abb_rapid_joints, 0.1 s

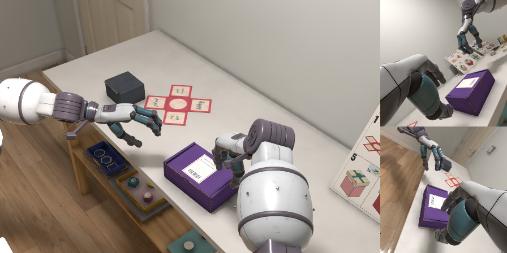R joints 128 53 -81 100 113 -65 -31, 743 -153 190, 1 5 -100, 25 97 5, 50, tips 22 23 153, 30 93 155, 6 93 155. L joints 85 73 -56 132 36 -22 45, 684 154 143, 50 -42 -76, -59 48 -65, 60, tips 21 -18 153, 29 -98 154, 6 -99 154. Torso joints 297. Base. Camera 156 -718 1034, 48 60 -64, 78 -63 0
T_ROB_R: MoveAbsJ [128.1,53.3,-81.4,99.8,113.1,-65.3,-30.9], vmax, fine, tool0;
T_ROB_R: g_MoveTo 50.2;
T_ROB_R: Set_thumb [21.5,22.8,153.0];
T_ROB_R: Set_index [29.5,93.4,155.0];
T_ROB_R: Set_middle [5.8,93.4,154.7];
T_ROB_L: MoveAbsJ [85.4,73.0,-55.7,131.9,35.5,-22.3,45.2], vmax, fine, tool0;
T_ROB_L: g_MoveTo 59.9;
T_ROB_L: Set_thumb [21.1,-18.0,153.1];
T_ROB_L: Set_index [29.4,-98.1,154.4];
T_ROB_L: Set_middle [5.9,-98.5,154.3];
Set_torso [297.2];
Set_base [0.0,0.0,0.0];

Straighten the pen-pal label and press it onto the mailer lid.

Stop;
